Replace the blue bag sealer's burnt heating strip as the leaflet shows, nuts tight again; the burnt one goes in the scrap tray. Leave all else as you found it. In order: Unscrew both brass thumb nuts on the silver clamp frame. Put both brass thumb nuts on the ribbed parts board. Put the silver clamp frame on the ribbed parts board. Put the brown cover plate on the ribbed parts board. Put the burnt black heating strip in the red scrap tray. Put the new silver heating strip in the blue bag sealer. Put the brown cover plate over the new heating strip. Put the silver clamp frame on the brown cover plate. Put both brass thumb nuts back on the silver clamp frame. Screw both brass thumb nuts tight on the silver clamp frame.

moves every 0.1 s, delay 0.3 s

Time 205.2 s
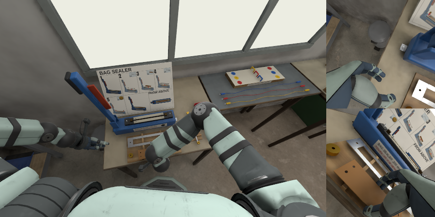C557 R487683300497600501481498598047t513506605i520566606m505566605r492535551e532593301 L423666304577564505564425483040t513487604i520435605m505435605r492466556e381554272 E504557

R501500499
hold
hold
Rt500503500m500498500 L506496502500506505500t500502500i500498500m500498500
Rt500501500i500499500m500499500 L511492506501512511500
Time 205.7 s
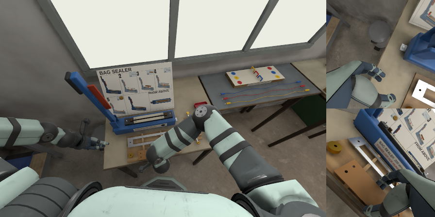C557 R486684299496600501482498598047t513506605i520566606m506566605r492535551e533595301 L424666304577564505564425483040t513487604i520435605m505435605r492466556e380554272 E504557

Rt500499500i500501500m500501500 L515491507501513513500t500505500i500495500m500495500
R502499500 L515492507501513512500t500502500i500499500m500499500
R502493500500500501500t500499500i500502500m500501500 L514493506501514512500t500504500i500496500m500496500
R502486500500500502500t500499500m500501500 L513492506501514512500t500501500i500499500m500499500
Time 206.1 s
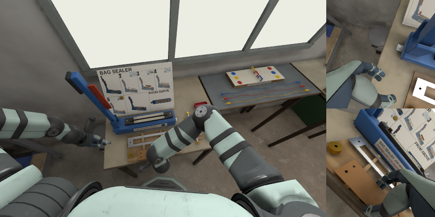C557 R487684299496600501482499598048t513505605i520566606m506566605r492535551e533595301 L427664306568573496570434473044t513489604i520432605m505432605r492466556e387550281 E504557

R502481501500499504500t500497500i500504500m500504500 L514492506501513512500t500504500i500496500m500495500
R503475503499499505500t500498500i500505500m500505500r500499502 L514493507502513512500t500501500i500499500m500499500
R505468507498500507500t499495500i500508500m500508500r500499503 L515493508501514512500t500504500i500496500m500496500
R507463511498500509500t499497500i500504500m500505500r500499503 L515493508501514512500t500502500i500499500m500499500
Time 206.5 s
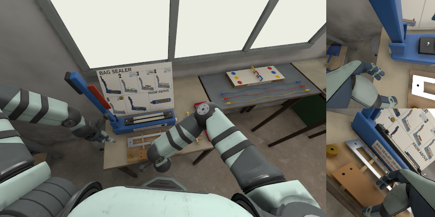C557 R487679300493600501481498598052t513504605i520568606m506568605r492535551e535591303 L432661309551585485574448457050t513492604i520429605m505429605r492466556e401544293 E504557

R512465520498500510500t499495500i500505500m500506500r500500503e551467508 L515494509501513512500t500505500i500496500m500496500
R516471530498500510500t500496500i500504500m500505500 L514495509501513512500t500502500i500499500m500499500
R518481538498500511500t500494500i500507500m500507500 L514495510502514512500t500504500i500496500m500496500
R519490542498500510500t500497500i500504500m500504500 L515495511502514512500t500502500i500498500m500498500
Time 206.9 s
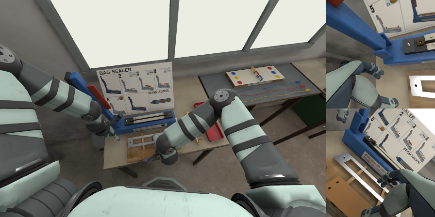C557 R490665306481598498482498598063t513499605i520575606m506575605r492534554e550578306 L438659313531592478571462441056t513495604i520426605m505426605r492466556e420541302 E504557

R519495545499500510500t500495499i500506500m500506500 L514496511501513512500t500505500i500495500m500495500
R519497546499499510500t500497499 L514497512501513512500t500502500i500498500m500498500
R519497543499499509500t500496499i500504499m500505500e529504489 L514497514501513512500t500504500i500496500m500495500
R519498541499500508500 L515498518502514512500t500501500i500499500m502494500
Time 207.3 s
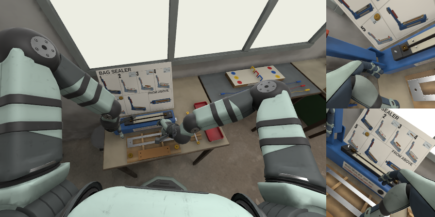C557 R496659324466594495482499598076t512494605i520583606m506582605r492534556e573571303 L443657317508597475563476426064t512499605i520423606m505423605r492466556e437540306 E504557

R516499536499500507500i500503499m500504500 L514500518501514512500t500504500i500496500m501491500
R512499529499500505500 L513500518501514512500t500507499i500493499m500493499
R509498520499500504500 L513500517501514512500t500508499i500492499m500492500
R507498514499500504500i500503499 L513501517502514511500m500495500e526515500
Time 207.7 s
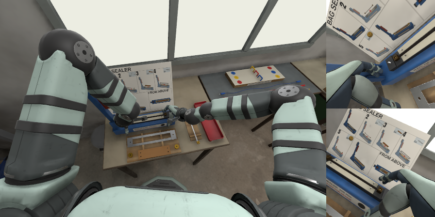C557 R504658342455589493481498598081t512490603i520584606m506587606r492534556e582572299 L448656324485596478550488414072t512502605i520419606m505418606r492466556e454542307 E504557

R504499507 L514501518502514511500e520517501
L514501518501513512500e515518502
L512501517501512511500e511518502
R499499500 L509501514501510509500e508516502
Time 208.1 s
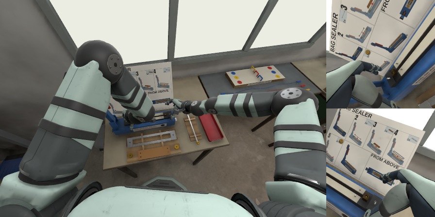C557 R507658349450586492481499598081t512490603i520589604m506589606r492534556e583573299 L454657333464592485532497405081t512510603i520411604m505410605r492466556e466548306 E504557

L505501507501506505500e504511502
L501500501
hold
hold
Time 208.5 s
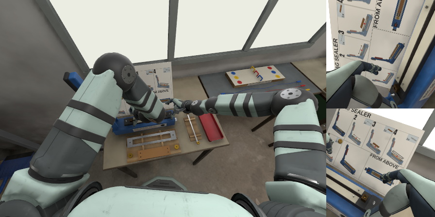C557 R507658349450586492481498598081t512490603i520589604m506589606r492534556e583573298 L458657339451587492519501402081t512510603i520411604m505410605r492466556e469554307 E504557

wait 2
R498499499 L498499499
L497500499
L498500499
hold
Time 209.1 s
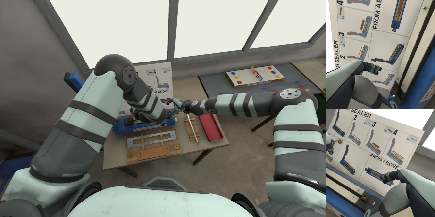C557 R507658349450586492481499598081t512490603i520589604m506589606r492534556e583573299 L458657339451587492519502402081t512510603i520411604m505410605r492466556e469554307 E504557

hold
Li499500500m500501500
Li497500500m499515499
Li495500500m499537489
Li494500500m499548469
Lm500534462
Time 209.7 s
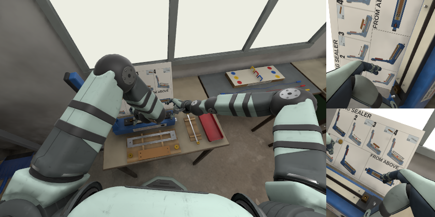C557 R507658349450586492481498598081t512490603i520589604m506589606r492534556e583573299 L457658339451587492519502402081t512510603i520411604m505411605r492466556e469554307 E504557

Lm501516473
Lm501504486
Lm501502494
hold
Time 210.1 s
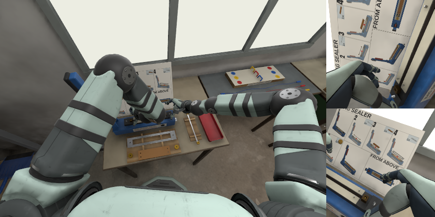C557 R507658349450586492481498598081t512490603i520589604m506589606r492534556e583573299 L457658339451587492519502402061t512510603i514412604m504461572r492466556e469554307 E504557

Ri499500500 Lm500500498
Ri497500500m499488500
Ri495500500m498462488
Ri494500500m499452468
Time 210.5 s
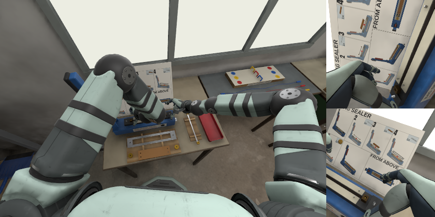C557 R507658349450586492481498598081t512490603i520589604m506589606r492534556e583573299 L457658339451587492519502402060t512510603i513413604m505464563r492466556e469554307 E504557

Rm501465462
Rm501484473
Rm501496489
Rm500498494
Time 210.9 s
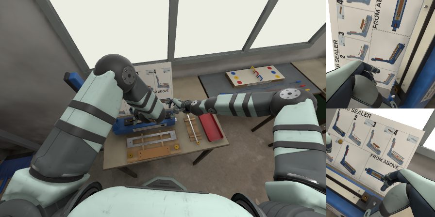C557 R507658349450586492481498598064t512490603i514589604m504545585r492534556e583573299 L457658339451587492519502402060t512510603i513413604m505463562r492466556e469554307 E504557

Rm500500495
R498501499t500503501i499496501 L499500499t500497501i499504501
R497503499t500506501i499493501 L497503498t500494501i499507501e495506503
R497504499t500509501i499491501 L496505498t500491501i499509500e492509505
